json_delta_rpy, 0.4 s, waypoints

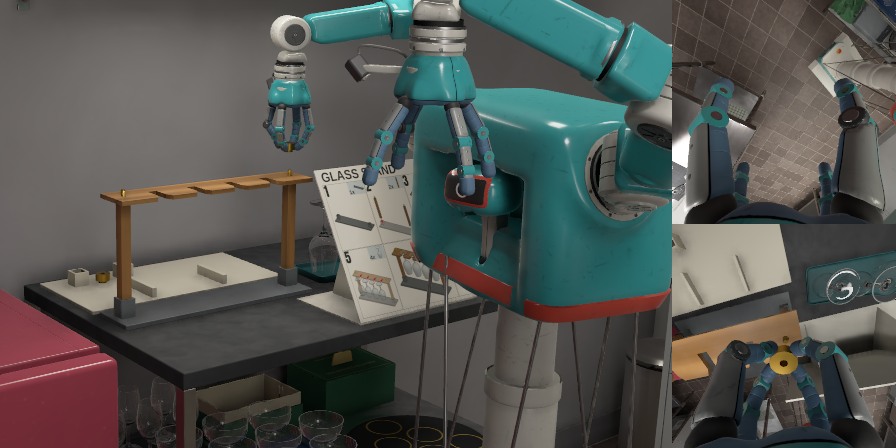R 177 -581 299, 0 0 -100, -70 71 0, 24, tips 0 -18 123, 18 0 123, 0 19 123, -19 0 123. L 436 398 436, 0 0 -100, 0 -100 0, 126, tips 0 73 123, 73 0 123, 0 -73 123, -73 0 123. Base. Camera 1047 1418 656, -43 -87 -23, -90 43 3

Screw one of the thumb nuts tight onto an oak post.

{"right": {"position": {"x": -2.8, "y": 8.6, "z": -9.1}, "rotation": {"roll": 0.6, "pitch": 0.3, "yaw": 10.0}, "grip": 0.07, "thumb": {"thumb_x": 0.0, "thumb_y": 10.4, "thumb_z": -4.6}, "index": {"index_x": -15.3, "index_y": 0.0, "index_z": -7.8}, "middle": {"middle_x": 0.0, "middle_y": -16.4, "middle_z": -8.0}, "ring": {"ring_x": 15.0, "ring_y": 0.0, "ring_z": -7.0}}, "left": {"position": {"x": -0.3, "y": -0.2, "z": 0.1}, "rotation": {"roll": 0.1, "pitch": 0.0, "yaw": 0.0}}, "base": {"forward": -0.2, "left": 0.0, "turn_left": 0.0}}
